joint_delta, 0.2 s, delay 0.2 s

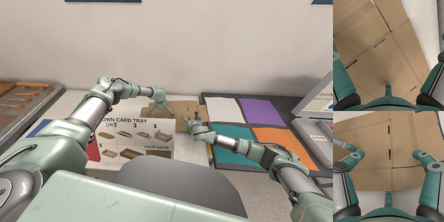R joints 50 27 -88 101 25 -77 -132, 561 -54 861, 72 17 -67, -22 -86 -46, 116, tips 0 -66 147, 57 33 147, -57 33 146. L joints 79 19 -118 63 87 -55 -98, 661 175 846, 35 5 -94, 93 13 35, 142, tips 0 109 127, 96 -56 129, -95 -55 129. Torso joints 473. Base. Head 12 50. Camera 103 16 1504, 63 13 -77, 21 -98 0

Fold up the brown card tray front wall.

R500500500500500500500501t500499500i501500500m500500500 L492496502488499504494500t500501500i499501500m499500499 B500500500 E500500
